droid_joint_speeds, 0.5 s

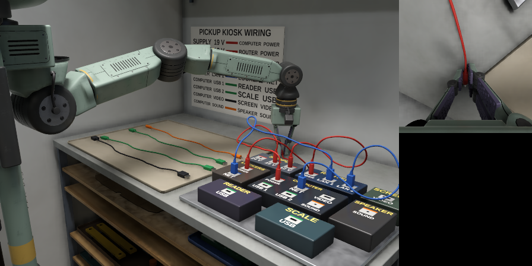R joints -4 106 121 48 61 79 100, 895 -179 819, 5 5 -100, -68 73 1, 10. Torso joints 615. Base. Camera -59 -833 1207, 64 71 -28, 74 -67 -1

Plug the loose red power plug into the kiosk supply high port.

[-0.01, 0.00, -0.15, -0.23, -0.20, 0.26, 0.04, 1.00, 0.000, 0.000, 0.000, 0.000]
